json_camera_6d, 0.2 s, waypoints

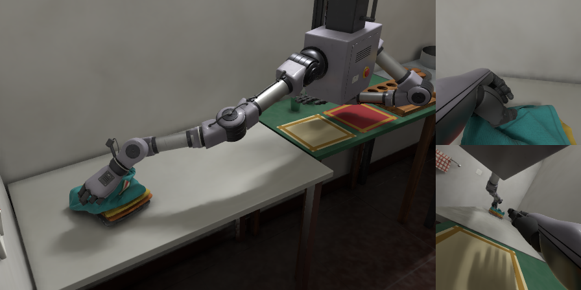R 427 -134 1817, -45 89 10, -77 -34 -55, 29, tips 55 104 74, 30 143 97, 5 154 102, -20 144 98, -44 122 85. L -414 163 1302, -49 58 65, 51 -41 76, 20, tips 15 -29 124, 22 -65 125, 5 -65 125, -11 -40 66, -27 -38 60. Base. Camera 1703, -2 -85 -52
{"right": {"position": [0.427, -0.134, 1.817], "rotation": [0.452, 0.322, -0.832, -0.767, -0.335, -0.546], "gripper": 0.029, "thumb": [0.055, 0.104, 0.074], "index": [0.030, 0.143, 0.097], "middle": [0.005, 0.154, 0.102], "ring": [-0.020, 0.144, 0.098], "little": [-0.044, 0.122, 0.085]}, "left": {"position": [-0.414, 0.163, 1.302], "rotation": [-0.708, -0.699, 0.096, 0.509, -0.412, 0.755], "gripper": 0.020, "thumb": [0.015, -0.029, 0.124], "index": [0.022, -0.065, 0.125], "middle": [0.005, -0.065, 0.125], "ring": [-0.011, -0.040, 0.066], "little": [-0.027, -0.038, 0.060]}, "base": [0.000, 0.000, 0.000]}

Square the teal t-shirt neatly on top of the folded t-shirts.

{"right": {"position": [0.427, -0.134, 1.817], "rotation": [0.452, 0.322, -0.832, -0.767, -0.335, -0.546], "gripper": 0.029, "thumb": [0.055, 0.104, 0.074], "index": [0.030, 0.143, 0.098], "middle": [0.005, 0.153, 0.102], "ring": [-0.020, 0.144, 0.098], "little": [-0.044, 0.122, 0.085]}, "left": {"position": [-0.415, 0.165, 1.303], "rotation": [-0.708, -0.699, 0.096, 0.509, -0.412, 0.755], "gripper": 0.021, "thumb": [0.015, -0.029, 0.124], "index": [0.022, -0.065, 0.125], "middle": [0.005, -0.065, 0.125], "ring": [-0.011, -0.040, 0.066], "little": [-0.027, -0.038, 0.060]}, "base": [0.000, 0.000, 0.000]}
